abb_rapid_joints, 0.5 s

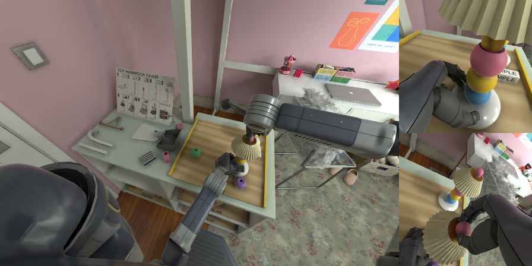R joints 20 99 -93 100 62 -91 99, 489 -45 257, 0 0 -100, 95 -32 0, 19, tips 13 31 124, 24 64 124, 7 66 125, -9 40 59, -21 39 54. L joints 65 -24 -81 92 -32 -31 63, 478 -29 45, 39 -56 -73, -87 -49 -8, 58, tips 15 -10 124, 23 -83 126, 6 -83 125, -10 -40 66, -21 -39 59. Torso joints 579. Base. Camera 93 36 679, 63 20 -75, 31 -95 1
T_ROB_R: MoveAbsJ [20.4,98.8,-93.0,100.4,62.1,-90.6,99.3], vmax, fine, tool0;
T_ROB_R: g_MoveTo 19.2;
T_ROB_R: Set_thumb [13.4,31.0,123.9];
T_ROB_R: Set_index [24.3,64.0,124.4];
T_ROB_R: Set_middle [7.2,66.4,125.4];
T_ROB_R: Set_ring [-9.5,39.9,59.4];
T_ROB_R: Set_little [-20.8,39.1,54.1];
T_ROB_L: MoveAbsJ [65.2,-23.9,-80.5,91.9,-32.2,-31.1,63.2], vmax, fine, tool0;
T_ROB_L: g_MoveTo 57.9;
T_ROB_L: Set_thumb [15.3,-10.4,124.4];
T_ROB_L: Set_index [23.4,-83.5,125.6];
T_ROB_L: Set_middle [6.2,-83.2,125.2];
T_ROB_L: Set_ring [-9.8,-40.0,66.3];
T_ROB_L: Set_little [-21.3,-39.0,59.3];
Set_torso [578.6];
Set_base [0.0,0.0,0.0];

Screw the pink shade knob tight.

T_ROB_R: MoveAbsJ [17.7,98.6,-92.9,98.2,62.9,-95.4,105.1], vmax, fine, tool0;
T_ROB_R: g_MoveTo 4.5;
T_ROB_R: Set_thumb [19.7,63.0,109.9];
T_ROB_R: Set_index [21.3,52.5,120.8];
T_ROB_R: Set_middle [5.8,47.9,117.2];
T_ROB_R: Set_ring [-10.4,41.6,56.0];
T_ROB_R: Set_little [-20.9,40.1,52.1];
T_ROB_L: MoveAbsJ [65.1,-23.9,-80.1,90.9,-32.9,-30.8,63.2], vmax, fine, tool0;
T_ROB_L: g_MoveTo 63.8;
T_ROB_L: Set_thumb [1.3,-4.4,122.3];
T_ROB_L: Set_index [23.6,-83.0,125.6];
T_ROB_L: Set_middle [5.1,-82.3,126.0];
T_ROB_L: Set_ring [-9.7,-40.1,66.1];
T_ROB_L: Set_little [-20.6,-39.3,59.1];
Set_base [-0.1,0.2,0.0];
